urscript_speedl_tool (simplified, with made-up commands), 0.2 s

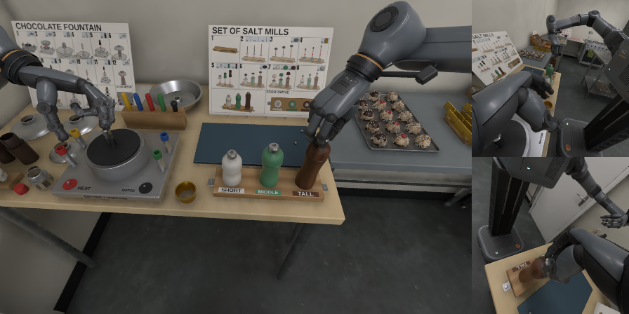R 198 341 357, 0 100 -1, -86 0 -52, 16, tips 17 30 123, 25 62 124, 6 64 124, -14 43 56. L -293 284 326, 32 70 -64, -90 1 -44, 56, tips 16 -10 124, 27 -83 125, 6 -83 124, -13 -40 67. Base. Head 0 49. Camera 1397, 0 75 66, 100 0 0

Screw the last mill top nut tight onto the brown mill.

right: speedl(in_tool([0.007, 0.005, 0.000, 0.00, 0.01, 1.48]), a=5)
right: rq_move(252)
right: set_thumb([0.000, 0.000, 0.000])
right: set_index([0.000, 0.000, 0.000])
right: set_middle([0.000, 0.000, 0.000])
right: set_ring([0.000, 0.000, 0.000])
left: speedl(in_tool([0.000, 0.000, 0.000, 0.00, 0.00, 0.00]), a=5)
left: rq_move(106)
left: set_thumb([0.000, 0.000, 0.000])
left: set_index([0.000, 0.000, 0.000])
left: set_middle([0.000, 0.000, 0.000])
left: set_ring([0.000, 0.000, 0.000])
set_base([0.000, 0.000, 0.00])
set_head([0.00, 0.00])
